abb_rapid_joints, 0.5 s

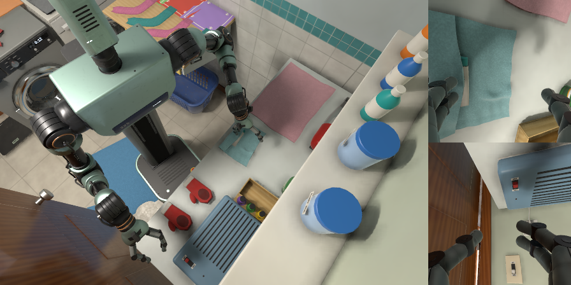R joints -4 12 137 7 -83 -81, 511 -259 1094, 77 0 -64, 0 100 0, 45, tips 0 -32 145, 12 31 146, -12 30 146. L joints -31 49 133 24 -75 -130, 359 358 940, 38 10 -92, 88 27 39, 115, tips 0 67 146, 12 -65 147, -12 -65 147. Torso joints 821. Base. Camera 611 -73 2033, -28 24 -93, 64 77 0
T_ROB_R: MoveAbsJ [-3.7,11.7,136.8,7.0,-82.7,-81.4], vmax, fine, tool0;
T_ROB_R: g_MoveTo 45.3;
T_ROB_R: Set_thumb [0.0,-32.0,145.2];
T_ROB_R: Set_index [11.5,30.6,146.5];
T_ROB_R: Set_middle [-11.5,30.1,146.4];
T_ROB_L: MoveAbsJ [-30.6,49.2,133.1,23.6,-74.8,-129.7], vmax, fine, tool0;
T_ROB_L: g_MoveTo 114.6;
T_ROB_L: Set_thumb [0.0,66.8,145.9];
T_ROB_L: Set_index [11.5,-65.0,147.0];
T_ROB_L: Set_middle [-11.5,-64.8,146.9];
Set_torso [820.9];
Set_base [0.0,0.0,0.0];

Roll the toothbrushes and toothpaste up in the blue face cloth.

T_ROB_R: g_MoveTo 45.4;
T_ROB_R: Set_thumb [0.0,-32.1,145.2];
T_ROB_R: Set_index [11.5,31.0,146.8];
T_ROB_R: Set_middle [-11.5,31.1,146.1];
T_ROB_L: MoveAbsJ [-24.5,47.5,130.4,33.6,-87.8,-128.0], vmax, fine, tool0;
T_ROB_L: g_MoveTo 97.5;
T_ROB_L: Set_thumb [0.0,56.4,146.0];
T_ROB_L: Set_index [11.5,-55.5,147.0];
T_ROB_L: Set_middle [-11.5,-57.5,146.9];
Set_base [0.1,0.0,0.0];
